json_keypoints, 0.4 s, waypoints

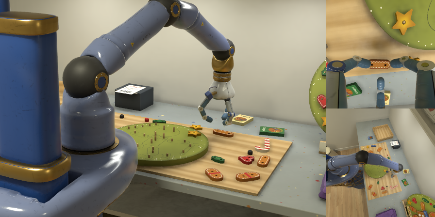R 634 -154 58, -1 0 -100, 61 79 -1, 48, tips 0 -32 132, 28 16 133, -27 16 133. Base. Camera -1008 -715 650, 86 41 -30, 43 -90 2
{"arm": {"points": [634.9, -153.5, 177.6, 613.1, -180.7, 57.9, 654.2, -127.0, 57.3], "thumb": [0.0, -32.0, 132.1], "index": [27.6, 15.7, 132.7], "middle": [-27.4, 16.0, 132.6]}, "base": [0.0, 0.0, 0.000]}

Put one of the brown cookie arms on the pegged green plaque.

{"arm": {"points": [644.1, -159.8, 161.9, 622.5, -187.4, 42.2, 664.8, -134.1, 41.7], "thumb": [0.0, -32.2, 132.1], "index": [27.8, 15.7, 132.6], "middle": [-27.8, 16.4, 132.5]}, "base": [0.0, 0.1, 0.000]}
